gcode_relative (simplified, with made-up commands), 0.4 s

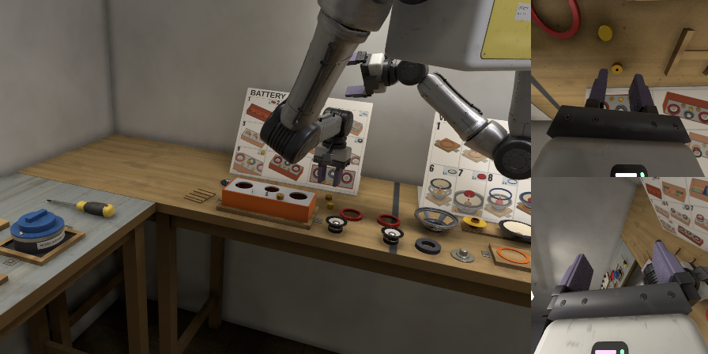R 410 -71 362, 83 51 -21, 12 -54 -83, 94. L 388 -39 68, -1 0 -100, 87 50 0, 36. Base. Camera -474 742 519, 78 -50 -37, -52 -85 7

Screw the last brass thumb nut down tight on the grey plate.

T2 G91 G1 X1.4 Y-8.3 Z-18.8 A0.1 B-0.3 C8.4 S35.6
